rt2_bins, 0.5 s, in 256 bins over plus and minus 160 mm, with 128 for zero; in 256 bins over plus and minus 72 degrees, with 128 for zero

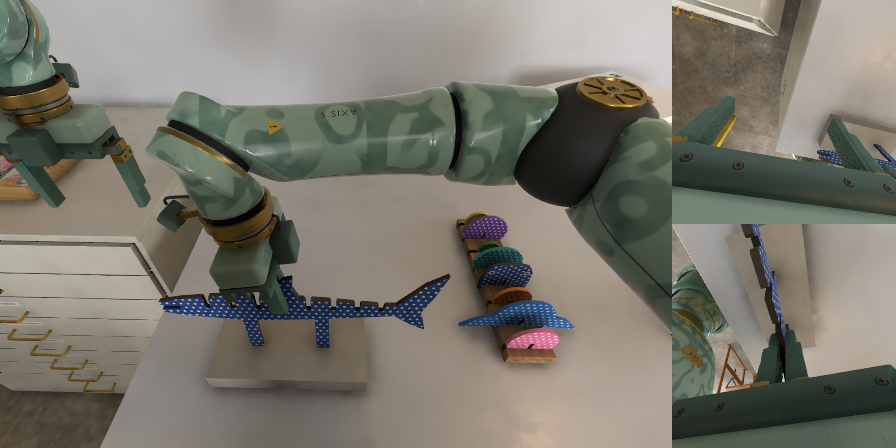R 384 71 141, -5 -16 -99, 100 -3 -5, 6. L 504 327 209, 0 0 -100, 0 -100 0, 110. Base. Head 0 43. Camera 157 0 485, 73 0 -69, 0 -100 0

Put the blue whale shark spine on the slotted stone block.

0 123 128 121 128 124 128 255 128 128 128 128 128 128 0 128 128 128 128 128
